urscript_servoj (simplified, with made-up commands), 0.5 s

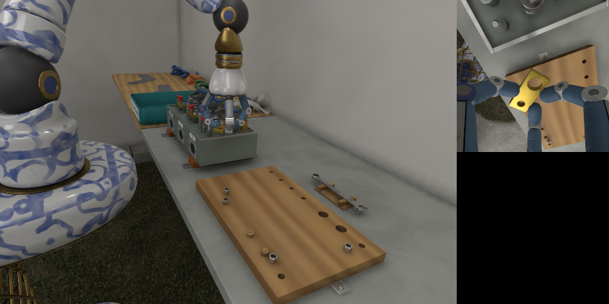R joints -57 33 -70 118 38 56 18, 446 7 121, 0 0 -100, 63 -78 0, 24, tips 0 -27 133, 14 10 131, -12 10 131. Torso joints 514. Base. Camera 163 -577 354, 41 82 -41, 90 -43 4
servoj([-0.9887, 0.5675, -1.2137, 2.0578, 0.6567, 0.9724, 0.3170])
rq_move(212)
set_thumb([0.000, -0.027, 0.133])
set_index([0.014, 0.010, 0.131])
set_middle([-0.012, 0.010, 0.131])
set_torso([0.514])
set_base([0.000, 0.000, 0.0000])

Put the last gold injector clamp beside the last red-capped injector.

servoj([-1.1181, 0.4627, -1.0776, 1.9851, 0.4961, 0.9876, -0.0778])
rq_move(239)
set_thumb([0.000, -0.013, 0.125])
set_index([0.013, -0.001, 0.127])
set_middle([-0.013, -0.001, 0.128])
set_base([0.000, 0.000, 0.0002])
